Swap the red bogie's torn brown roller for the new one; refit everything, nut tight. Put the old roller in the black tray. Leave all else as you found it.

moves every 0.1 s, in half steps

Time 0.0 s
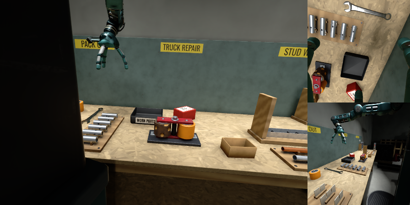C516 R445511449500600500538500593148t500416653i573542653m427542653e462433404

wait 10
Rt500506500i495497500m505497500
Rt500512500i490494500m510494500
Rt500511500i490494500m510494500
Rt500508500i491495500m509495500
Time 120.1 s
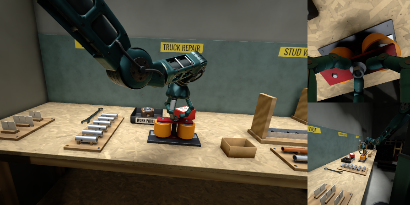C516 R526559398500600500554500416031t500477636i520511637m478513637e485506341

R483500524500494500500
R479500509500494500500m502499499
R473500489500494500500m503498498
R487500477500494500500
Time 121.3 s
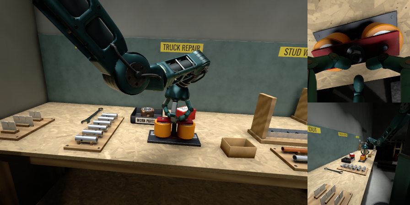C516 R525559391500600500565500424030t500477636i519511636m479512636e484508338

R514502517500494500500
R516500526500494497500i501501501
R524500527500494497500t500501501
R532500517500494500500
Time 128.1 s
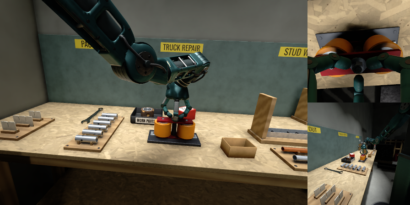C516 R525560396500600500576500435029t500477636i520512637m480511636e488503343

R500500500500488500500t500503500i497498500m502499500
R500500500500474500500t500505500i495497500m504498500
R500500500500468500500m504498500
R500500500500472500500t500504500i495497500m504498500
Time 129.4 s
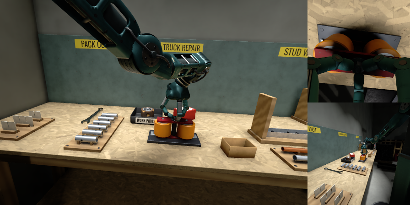C516 R526560396500600499588500453016t500482636i514508636m487508635e491498346

R500498500500542500500t500518486i476486476m522487479
R499498498502564499500t500515490i479489482m519489484
R499498498502580499500t500514490i481489483m518490485
R500498500500586500500m518490485
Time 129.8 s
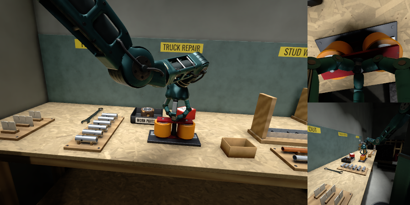C516 R526560396500600500567500426015t500482636i513507636m487508636e485506340

R498498501500588500500t500516488i479489481m519490483
R498498501500588500500t500515490i481490483m518490485
R498498501500588500500t500516488i479489480m520489482
R501498502502588499500t500518486i477487477m522488479
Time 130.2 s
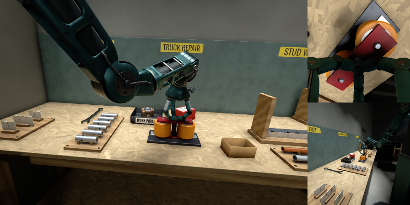C516 R525560396500600499502499400014t500483636i512507636m487507635e477513336

R501498502502586499500t500519485i476487475m523487477
R501498502502576499500i476487475
R503498503500560500500i476487475m524487477
R503500503500536500500
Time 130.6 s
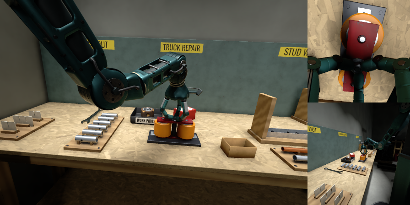C516 R525560396500600500452500412015t500482637i512507636m487508636e471517335

hold
hold
hold
Rt500511492i485492488m514492489
Rt500501500i499500500m501500500
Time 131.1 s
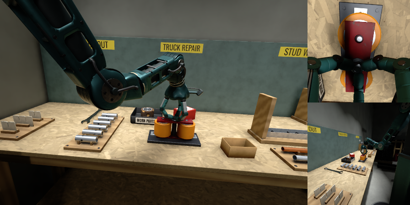C516 R525560396500600500447500415015t500482637i513507637m486508636e470517335

Rt500499500i501500500m499500500
Rt500498500i501501500m499501500
Rt500497500i502501500m499501500
R499498498t500497500m499501500
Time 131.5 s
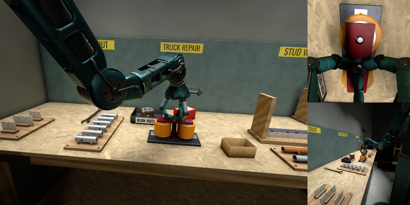C516 R526560396500600501446501416020t500480637i514508637m484509637e471517335

R499486498t500493500i508505499m493504499
R500468497t500488500i512507499m487507498
R501444494t500487504i515509505m486508505
R500426490t500486512i514508513m487508513
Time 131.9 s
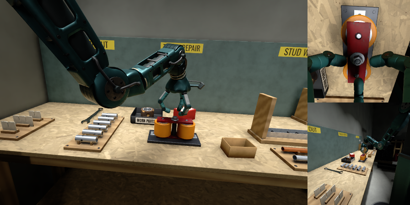C516 R526551395500600500446501416050t500466640i528516640m471517640e471516336

R499422470498498501500t500483514i514508514m487507514
R498424447t500482510i515509510m485508510
R497432433498496501500t500489504i511506504
R497440427t500495501
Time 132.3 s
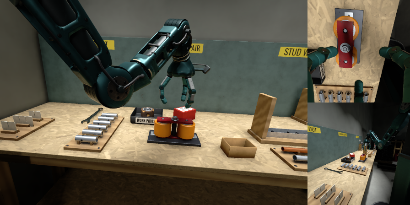C516 R525535384500600500448500415087t500448653i545526652m455526653e474515335

R497450427498496501500
R498456437498496501500
R498468453498496501500
R500478469
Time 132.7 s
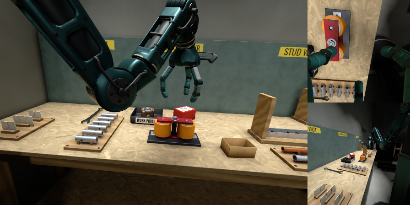C516 R525527372500600500449500414089t500447653i546526652m454526653e477516330

R500490484
R501496494
hold
R500500500
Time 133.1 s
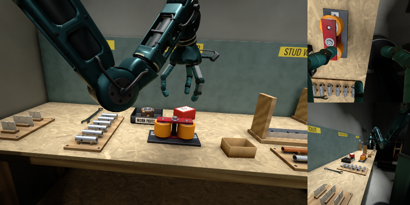C516 R525526371500600500450500414089t500447653i546526652m454526653e478515330

hold
hold
hold
hold
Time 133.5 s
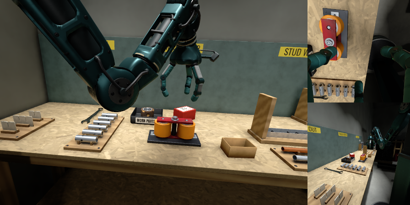C516 R525526371500600500450500414089t500447653i546526652m454526653e478515330

done
